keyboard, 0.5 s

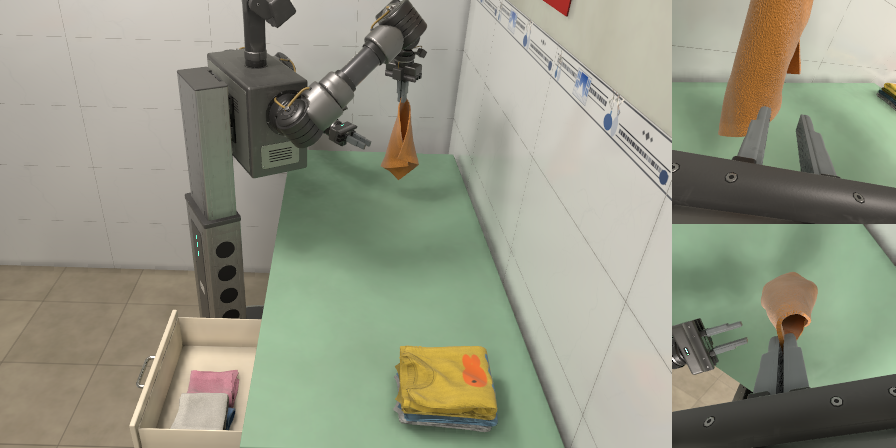R 240 663 1865, 5 100 7, 82 0 -58, 3. L 129 851 1905, 81 20 -55, -54 -8 -84, 28. Base. Camera 1838, 2 53 85, 100 -3 0

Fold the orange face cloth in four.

R> d10 r1 w1 e18 x3 L> d10 r3 s18 k2 q2
